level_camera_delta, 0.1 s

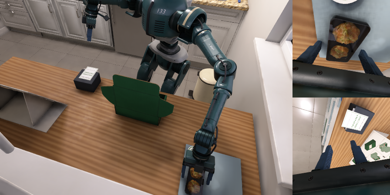R -322 565 960, -25 94 -24, 28 -17 -94, 45. L 231 788 246, -2 92 -39, 95 -11 -30, 92. Base. Camera 1621, 2 75 66, 100 -3 0

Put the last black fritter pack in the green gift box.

R500500500 L500506499500500500500
